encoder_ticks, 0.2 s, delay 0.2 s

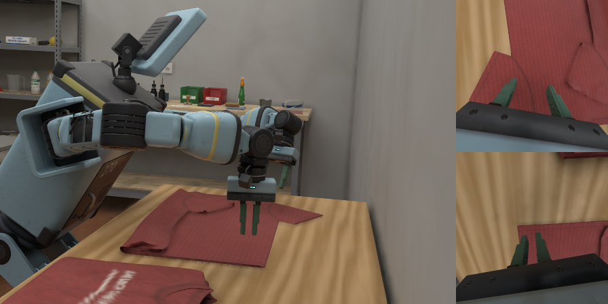R joints 139 48 -111 93 -78 82 -58, 555 -294 93, 0 0 -100, -98 -18 0, 16. L joints 112 44 -73 83 107 -92 -70, 557 217 98, -16 -41 -90, -94 34 2, 60. Torso joints 342. Base. Camera 717 -1615 492, -16 97 -16, 98 17 5
3635,2591,785,3111,1159,2980,1391,16,3320,2549,1221,2996,3262,1002,1255,60,342,0,0,2048

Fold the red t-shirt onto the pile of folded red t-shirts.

3636,2591,785,3111,1160,2981,1390,16,3439,2490,1085,2933,3221,1002,1183,60,341,0,0,2048
